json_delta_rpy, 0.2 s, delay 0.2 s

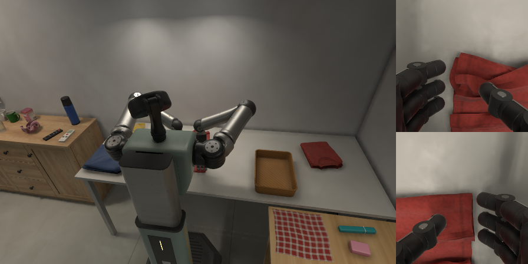R 357 -124 53, 0 0 -100, -100 -9 0, 34, tips 0 -26 145, 23 24 146, 0 25 146, -23 24 147. L 347 12 56, 0 -1 -100, 100 3 0, 36, tips 0 28 145, 23 -26 147, 0 -26 146, -23 -26 147. Base. Camera -712 -354 1108, 79 18 -58, 18 -98 -7

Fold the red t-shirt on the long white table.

{"right": {"position": {"x": 0.0, "y": 0.1, "z": -7.5}}, "left": {"position": {"x": 0.3, "y": -0.6, "z": -7.9}}}
